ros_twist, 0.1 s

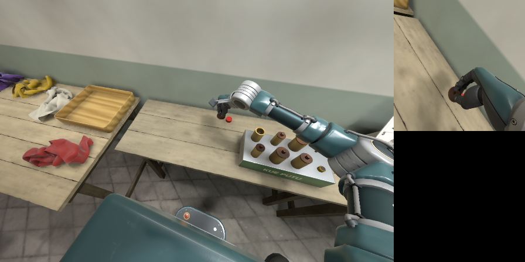R 568 70 142, 0 1 -100, 83 55 1, 5, tips 15 36 124, 24 55 126, 6 56 125, -10 41 57, -21 40 52. Base. Camera 121 24 619, 53 21 -82, 36 -93 0

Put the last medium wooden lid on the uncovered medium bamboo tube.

twist: {linear: {x: -0.053, y: -0.226, z: 0.087}, angular: {x: 0.00, y: 0.02, z: -0.24}}
gripper: {position: 0.000}
thumb: {thumb_x: 0.000, thumb_y: 0.000, thumb_z: 0.000}
index: {index_x: 0.000, index_y: 0.000, index_z: 0.000}
middle: {middle_x: 0.000, middle_y: 0.000, middle_z: 0.000}
ring: {ring_x: -0.004, ring_y: 0.009, ring_z: -0.012}
little: {little_x: 0.000, little_y: 0.000, little_z: 0.000}
cmd_vel: {linear: {x: 0.000, y: 0.000}, angular: {z: 0.00}}
